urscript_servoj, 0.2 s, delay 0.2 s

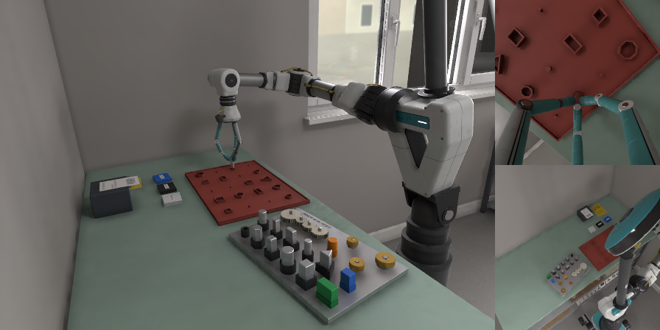R joints 137 78 -118 94 -83 97 -96, 509 -459 896, 0 0 -100, 34 -94 0, 7, tips 0 -10 199, 8 5 199, -9 5 199. Torso joints 206. Base. Camera 806 703 1301, -28 -90 -34, -95 31 -5
servoj([2.3908, 1.3621, -2.0564, 1.6329, -1.4458, 1.6948, -1.6732])
rq_move(244)
set_thumb([0.000, -0.010, 0.199])
set_index([0.008, 0.005, 0.199])
set_middle([-0.009, 0.005, 0.199])
set_torso([0.206])
set_base([0.000, 0.000, 0.0000])

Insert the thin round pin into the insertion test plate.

servoj([2.3808, 1.2038, -1.9991, 1.6641, -1.3491, 1.7079, -1.4779])
rq_move(255)
set_thumb([0.000, -0.002, 0.197])
set_index([-0.002, -0.001, 0.195])
set_middle([0.001, -0.001, 0.195])
set_torso([0.208])
set_base([0.000, 0.000, -0.0005])
